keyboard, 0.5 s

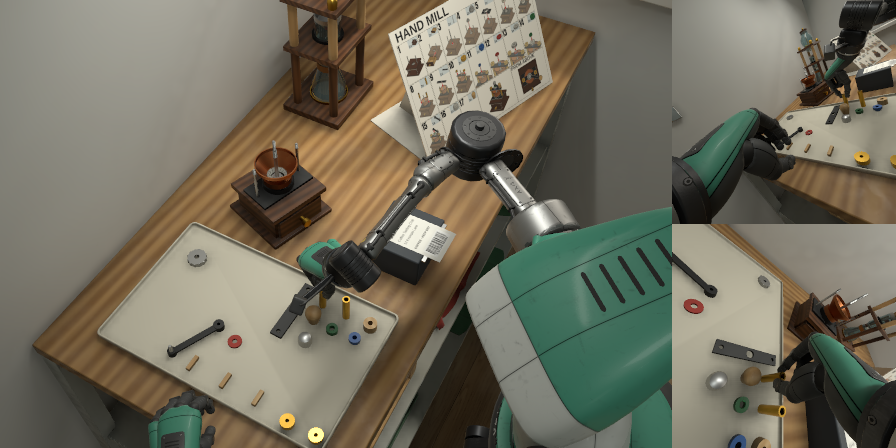R -34 1090 729, 10 99 9, -61 -1 79, 2, tips 15 33 124, 16 56 126, 7 44 67, -9 40 59, -21 39 54. L -201 1035 453, 13 83 54, 20 51 -84, 16, tips 15 -32 124, 21 -62 125, 4 -62 125, -13 -63 122, -28 -65 109. Base. Camera 2004, -1 78 63, 100 1 0

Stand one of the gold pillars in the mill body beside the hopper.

R> a20 r61 w30 x2 middle 0 1 -4 ring -1 1 -2 little 0 2 -3
